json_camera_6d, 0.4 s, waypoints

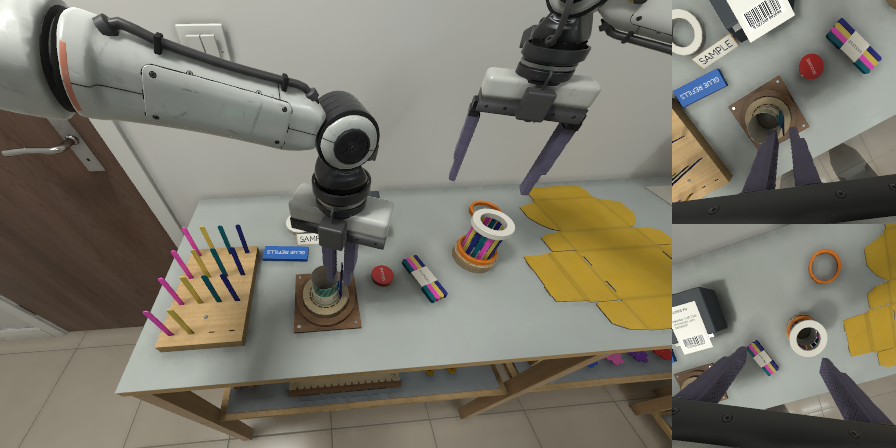R 273 -80 463, 0 70 71, 93 25 -25, 108. L 7 87 447, 0 70 72, 95 22 -22, 17. Base. Camera 1322, 0 -70 -72
{"right": {"position": [0.273, -0.080, 0.463], "rotation": [0.356, -0.667, 0.654, 0.934, 0.253, -0.251], "gripper": 0.108}, "left": {"position": [0.007, 0.087, 0.447], "rotation": [0.308, -0.682, 0.664, 0.951, 0.219, -0.217], "gripper": 0.017}, "base": [0.000, 0.000, 0.000]}

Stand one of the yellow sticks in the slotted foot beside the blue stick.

{"right": {"position": [0.272, -0.081, 0.463], "rotation": [0.354, -0.668, 0.654, 0.935, 0.251, -0.250], "gripper": 0.108}, "left": {"position": [0.006, 0.079, 0.439], "rotation": [0.308, -0.681, 0.665, 0.951, 0.220, -0.217], "gripper": 0.018}, "base": [-0.001, 0.000, 0.000]}
